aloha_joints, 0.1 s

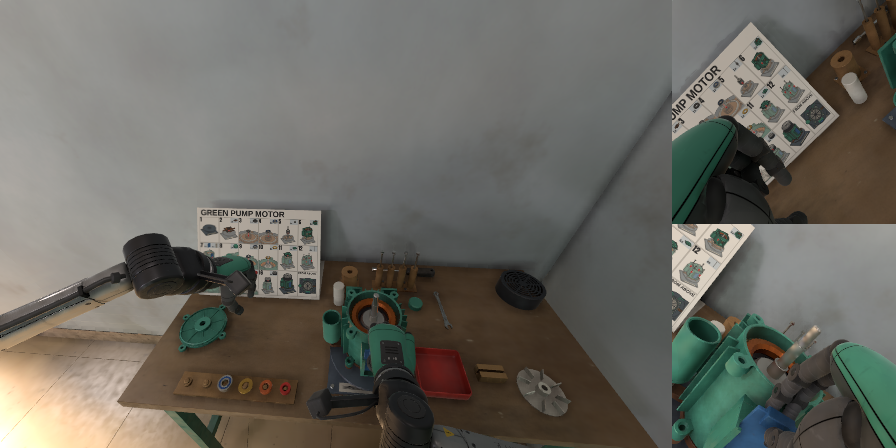R joints 35 39 -82 131 -20 -90 83, 366 -41 202, 37 -1 -93, 93 1 37, 9, tips 14 34 125, 24 58 126, 6 58 125, -10 43 56, -22 42 51. L joints 13 71 -21 136 45 -70 45, 399 230 280, 1 -1 -100, -99 14 -1, 13, tips 15 -27 124, 15 -67 125, 7 -44 74, -10 -40 66, -21 -40 59. Torso joints 374. Base. Camera 97 10 690, 82 9 -57, 11 -99 0
[0.226, 1.232, -0.365, 2.370, 0.789, -1.216, 0.784, 0.14, 0.015, -0.027, 0.124, 0.015, -0.067, 0.125, 0.007, -0.044, 0.074, -0.010, -0.040, 0.066, -0.021, -0.040, 0.059, 0.611, 0.680, -1.427, 2.286, -0.343, -1.564, 1.441, 0.09, 0.014, 0.034, 0.125, 0.024, 0.058, 0.126, 0.006, 0.058, 0.125, -0.010, 0.043, 0.056, -0.022, 0.042, 0.051, 0.374, 0.000, 0.000, 0.000]

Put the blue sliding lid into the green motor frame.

[0.228, 1.229, -0.367, 2.368, 0.789, -1.217, 0.782, 0.14, 0.015, -0.027, 0.124, 0.015, -0.067, 0.125, 0.007, -0.043, 0.074, -0.010, -0.040, 0.066, -0.021, -0.040, 0.059, 0.610, 0.682, -1.431, 2.281, -0.357, -1.558, 1.447, 0.00, 0.015, 0.043, 0.122, 0.023, 0.052, 0.124, 0.005, 0.053, 0.123, -0.011, 0.044, 0.055, -0.022, 0.042, 0.051, 0.374, 0.000, 0.000, 0.001]
